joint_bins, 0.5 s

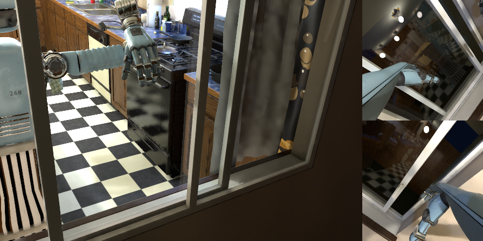R joints 105 68 -54 133 80 -99 88, 425 -79 1276, 0 0 -100, 100 0 0, 108, tips 16 23 126, 25 155 127, 7 155 127, -11 156 122, -28 156 103. L joints 18 91 34 114 91 -85 15, 434 356 1316, 10 9 -99, -97 22 -8, 40, tips 65 -84 115, 25 -141 127, 6 -141 128, -11 -142 122, -29 -156 103. Torso joints 453. Camera 1360 -99 1680, -75 50 -44, 53 85 6

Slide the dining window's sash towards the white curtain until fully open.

128 128 128 128 128 128 128 255 128 128 128 128 128 128 128 128 128 128 128 128 128 128 128 118 87 128 168 115 155 79 85 135 124 122 128 128 128 128 128 128 128 128 128 128 128 128 128
